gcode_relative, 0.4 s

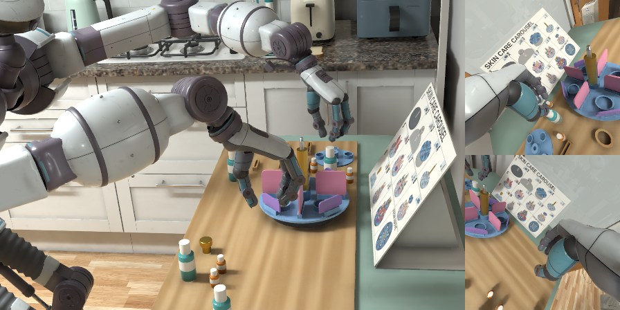R 802 -293 213, -1 0 -100, 95 30 -1, 38, tips 21 29 153, 34 87 155, 9 87 155. L 905 159 150, 3 -2 -100, -85 52 -4, 14, tips 22 -41 153, 34 -75 155, 9 -75 154. Base. Camera 963 -1377 821, -18 89 -42, 98 16 -8

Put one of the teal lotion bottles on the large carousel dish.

T2 G91 G1 X-0.2 Y9.8 Z-14.3 A0.0 B0.2 C0.5 S14.4
